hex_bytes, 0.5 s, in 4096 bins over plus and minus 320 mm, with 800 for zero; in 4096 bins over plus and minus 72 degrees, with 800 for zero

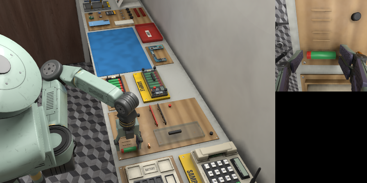R -39 927 696, 0 100 0, 97 0 25, 77. Base. Camera 1783, 0 67 75, 100 0 0

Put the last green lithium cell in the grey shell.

7FF7FF811800800800918800800800
